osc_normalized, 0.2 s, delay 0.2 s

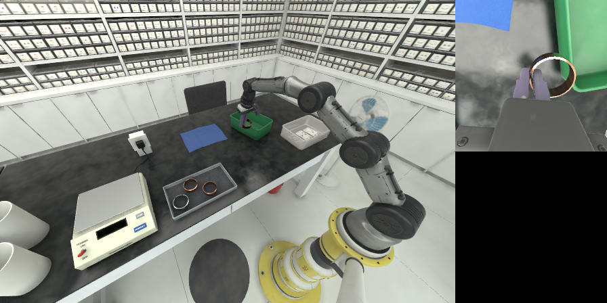R 650 24 928, 22 -3 -97, -1 -100 3, 6. Camera 71 459 1410, 62 -36 -69, -51 -86 0

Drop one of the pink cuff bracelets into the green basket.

[0.131, -0.262, -0.004, -0.019, -0.111, 0.002, 1.00]
